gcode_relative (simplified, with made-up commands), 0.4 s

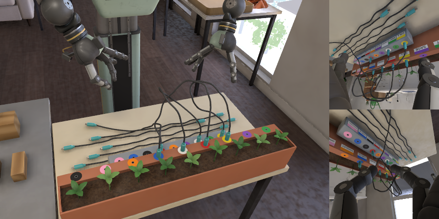R 500 -164 263, 24 46 -85, -83 56 7, 22, tips 0 -21 145, 23 103 129, 0 19 146, -23 103 129. L 489 213 220, 35 -35 -87, 71 71 0, 126, tips 0 75 146, 23 -103 129, 0 -73 147, -23 -103 129. Base. Camera 1162 -278 711, -70 32 -64, 36 93 7

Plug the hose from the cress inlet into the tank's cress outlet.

T1 G91 G1 X0.0 Y0.0 Z0.0 A0.0 B0.0 C0.0 S72.9
T1 M100 (thumb) 0.0 -32.3 3.9
T1 M100 (middle) 0.0 35.1 3.7
